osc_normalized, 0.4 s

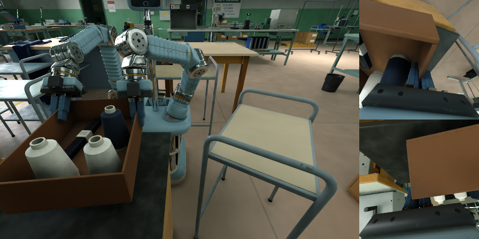R 614 -179 109, 75 8 -66, -11 99 0, 9. L 614 58 92, 39 4 -92, -11 99 0, 9. Camera 1024 185 359, -85 -1 -53, -1 100 0

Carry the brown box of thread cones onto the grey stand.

[-0.056, 0.489, 0.119, 0.008, -0.008, 0.301, 1.00, -0.329, 0.461, 0.124, -0.001, -0.007, 0.290, 1.00]
